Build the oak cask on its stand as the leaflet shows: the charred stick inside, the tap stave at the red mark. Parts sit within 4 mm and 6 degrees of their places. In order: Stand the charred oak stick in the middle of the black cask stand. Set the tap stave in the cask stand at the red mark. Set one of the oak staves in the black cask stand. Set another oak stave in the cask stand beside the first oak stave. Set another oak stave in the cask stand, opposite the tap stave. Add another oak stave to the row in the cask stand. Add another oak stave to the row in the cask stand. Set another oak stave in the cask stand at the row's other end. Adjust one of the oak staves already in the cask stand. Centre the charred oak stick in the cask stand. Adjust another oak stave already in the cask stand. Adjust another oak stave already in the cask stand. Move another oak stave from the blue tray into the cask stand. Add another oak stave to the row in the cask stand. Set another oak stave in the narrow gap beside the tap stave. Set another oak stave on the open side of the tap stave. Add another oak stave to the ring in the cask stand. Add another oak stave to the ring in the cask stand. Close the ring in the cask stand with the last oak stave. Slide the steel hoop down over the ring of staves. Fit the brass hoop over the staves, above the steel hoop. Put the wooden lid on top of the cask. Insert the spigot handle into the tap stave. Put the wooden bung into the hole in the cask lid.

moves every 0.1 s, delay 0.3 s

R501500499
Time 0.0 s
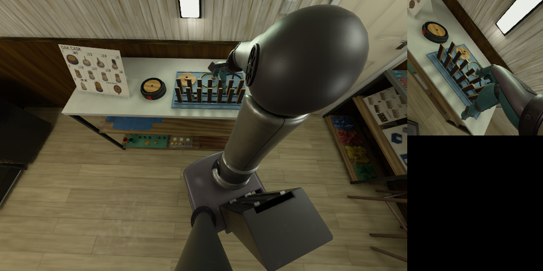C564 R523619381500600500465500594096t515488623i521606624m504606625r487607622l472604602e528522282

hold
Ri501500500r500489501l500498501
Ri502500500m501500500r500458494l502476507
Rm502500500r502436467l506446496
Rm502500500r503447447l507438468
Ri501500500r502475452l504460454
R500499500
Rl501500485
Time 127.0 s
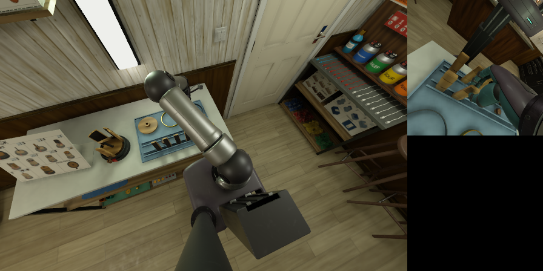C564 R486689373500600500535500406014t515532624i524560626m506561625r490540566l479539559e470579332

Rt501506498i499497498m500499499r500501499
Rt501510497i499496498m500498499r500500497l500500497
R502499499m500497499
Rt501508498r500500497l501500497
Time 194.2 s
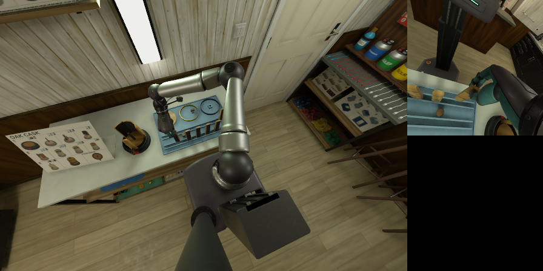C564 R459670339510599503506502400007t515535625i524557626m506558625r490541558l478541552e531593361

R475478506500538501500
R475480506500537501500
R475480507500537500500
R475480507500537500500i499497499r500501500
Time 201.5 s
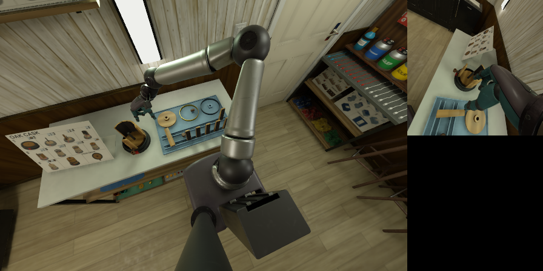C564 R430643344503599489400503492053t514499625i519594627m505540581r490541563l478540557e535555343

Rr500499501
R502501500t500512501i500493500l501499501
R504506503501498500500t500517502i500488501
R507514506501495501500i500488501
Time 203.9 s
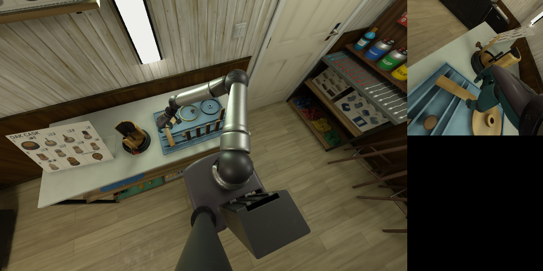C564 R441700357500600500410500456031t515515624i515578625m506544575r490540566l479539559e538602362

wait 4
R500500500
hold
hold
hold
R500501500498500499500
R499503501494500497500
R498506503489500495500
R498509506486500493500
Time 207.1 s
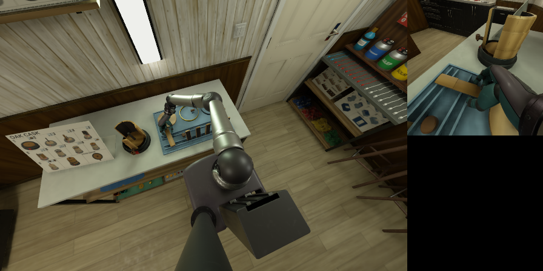C564 R439717361523585453410499456024t516520624i515574625m506544575r490540566l479539559e514630359

Rt500504500i500495500
Rt499504500i500495500
Rt500502499i501497499m500500499r500500499
Rt500505499i501494499m500500497r500500497l500500498
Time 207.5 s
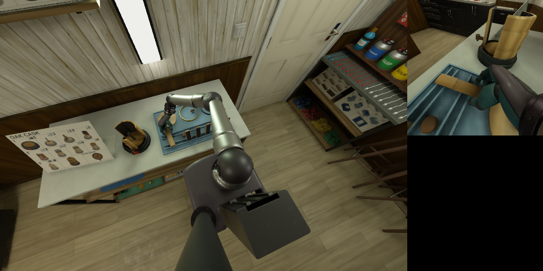C564 R439717361523585453410500456018t515524624i515570625m506544575r490540566l479539559e514630359

hold
Rt500507499i500494499m500500497r500500497l500500497
Rm500500497r500500497
Rt501507499m500500497r500500497l501501498
Rm500500497l501501498
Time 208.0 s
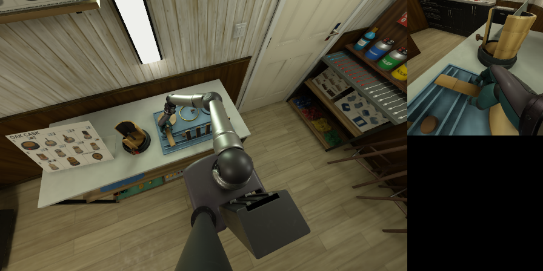C564 R439717361523585453410500456017t515524624i515568626m506544572r490540564l479539558e514630359

hold
Rt501506499m500500497r500501498l500501498
hold
R501496499502500500500
R501491499505500502500
R502485498508500503500e520484506
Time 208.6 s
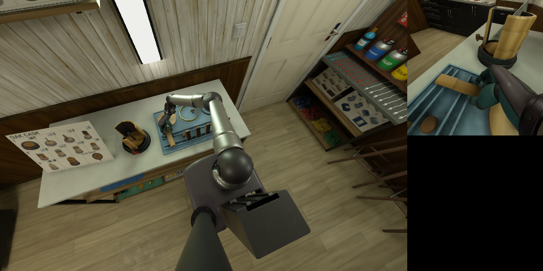C564 R439717361523585453410500456016t515525625i515568626m506544568r490540560l479540554e514630359

R503480496510500505500e527478507
R504476496512500506500
R504474495513500507500
R504475494514500507500
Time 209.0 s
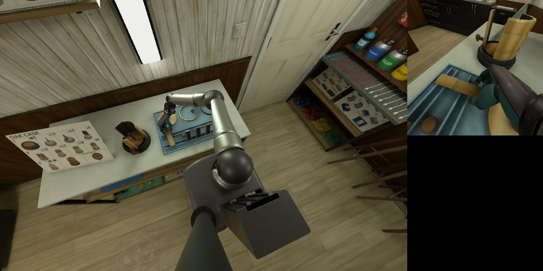C564 R439715361521588457410500456016t515525625i515568626m506544566r491541559l479541553e517627360

R505476492513500507500
R506478490513500506500
R506480488513500506500
R507482486513500507500
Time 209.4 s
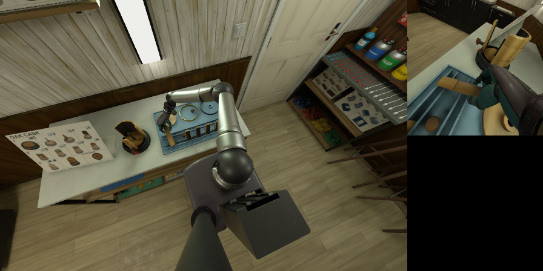C564 R439707360515594470410500456016t515525625i515568626m506544566r491541559l479541553e527617362

R507482485513500507500
R508483485513499507500
R508484485514500507500
R509486484514500507500
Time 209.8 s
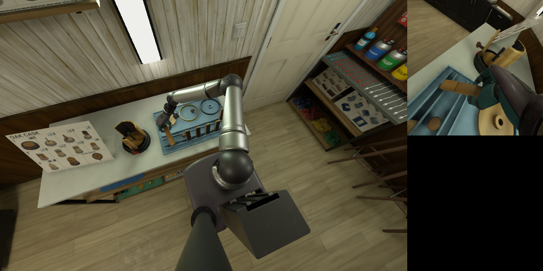C564 R441701358508599486410501456016t515525625i515568626m506544566r491541559l479541553e535607363

R509488483513500507500
R509489482513500506500
R509490482513500506500
R509491481513500506500
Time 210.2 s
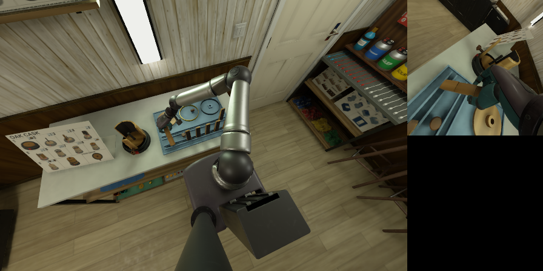C564 R443696354500600502410500456016t515525625i515568626m506544566r491541559l479541553e540595361

R509491480513499507500
R509492480513499507500
R510493480513499507500
R510493480513500507500
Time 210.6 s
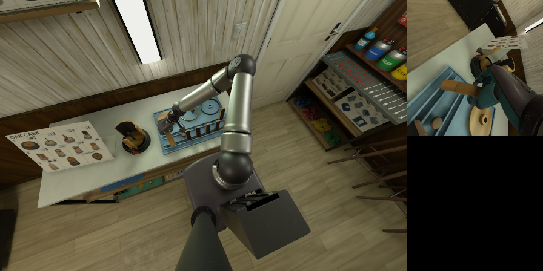C564 R445692348492598517410501456016t516525625i515568626m506544566r491541559l479541553e538581358

R510493481514500507500
R510491483514501506500
R510488484513500506500
R503486484511500505500
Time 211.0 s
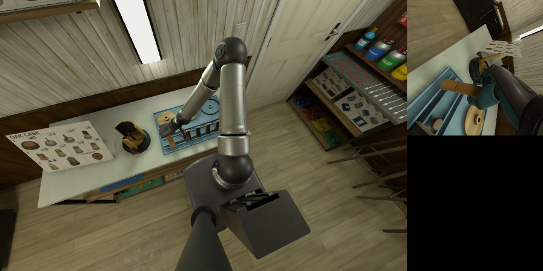C564 R448690342484594531411500455016t516525625i515568626m506544566r491541559l479541553e522564350

R492486482
R480489480
R471493477
R467496475
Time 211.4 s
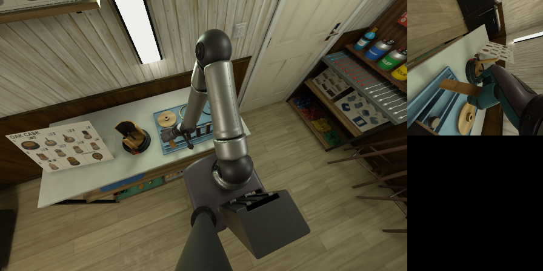C564 R450686337478587545410500455016t516525625i515568626m506544566r491541559l479541553e510556342

R466498474
R466499473
R467499474
R467501474
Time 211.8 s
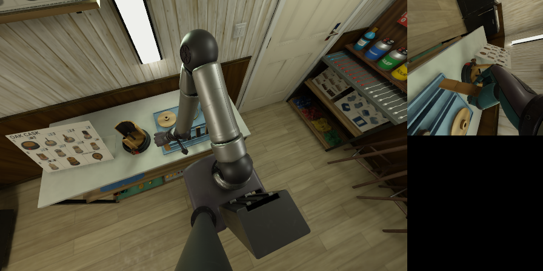C564 R442684330477585547410500456016t516525625i515568626m506544566r491541559l479541553e499554336

R469505475
R474514480
R484524487
R493528494
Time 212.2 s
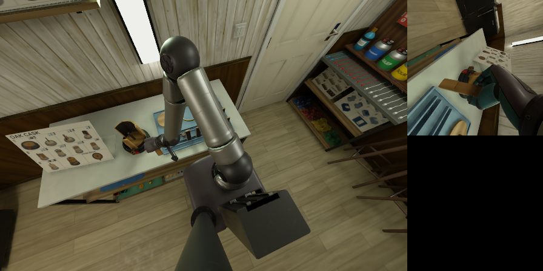C564 R430684322477585547410500456016t516525625i515568626m506544566r491541559l479541553e488554329

R499525497
R501517499t499506499i501494499r499501500
R502509499
hold
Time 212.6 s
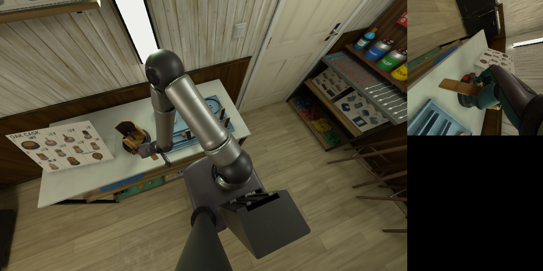C564 R423690317477585547410501456016t516525625i515568626m506544566r491541559l479541553e478561327

hold
R501499499
hold
hold
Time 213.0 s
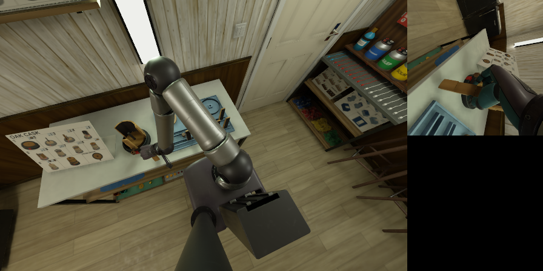C564 R423695317477585547410500456016t515525625i515568626m506544566r490541559l479541553e475565329

hold
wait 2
R501500499502500501500
R502501499504500502500
R502502498506500503500
